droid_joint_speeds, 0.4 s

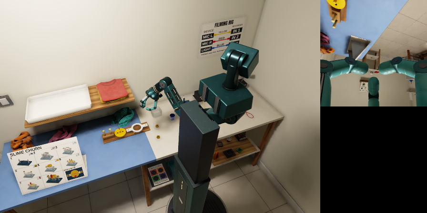R joints -110 42 95 14 -96 -128, -223 468 1172, -66 -13 -74, -10 -96 26, 21, tips 0 -19 137, 16 9 136, -16 10 136. Torso joints 788. Base. Camera -558 -582 2196, 29 68 -68, 91 -42 -2

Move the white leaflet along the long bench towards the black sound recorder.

[0.02, -0.01, 0.02, 0.02, -0.01, -0.01, 0.86, 0.000, 0.000, 0.000, 0.000, 0.000, 0.000, 0.000, 0.000, 0.000, 0.000, -0.209, -0.001, 0.042]
